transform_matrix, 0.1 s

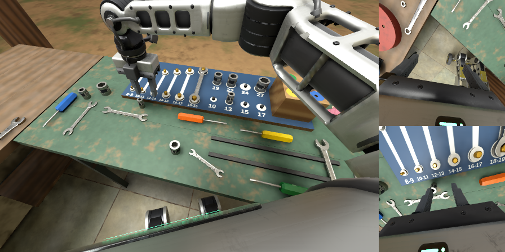R 495 50 71, 0 0 -100, -43 -90 0, 46. L 328 406 216, 0 0 -100, 0 -100 0, 110. Base. Head -12 55. Camera 111 -15 389, 56 -12 -82, -21 -98 0
right matrix: 0.902 -0.433 0.000 0.495 -0.433 -0.902 -0.002 0.050 0.001 0.002 -1.000 0.071; gripper: 0.046
left matrix: 1.000 0.000 0.000 0.328 0.000 -1.000 0.000 0.406 0.000 0.000 -1.000 0.216; gripper: 0.110
base: 0.000 0.000 0.000
head: -0.210 0.961

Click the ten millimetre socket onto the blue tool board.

right matrix: 0.902 -0.432 0.004 0.498 -0.432 -0.902 -0.001 0.078 0.004 -0.001 -1.000 0.069
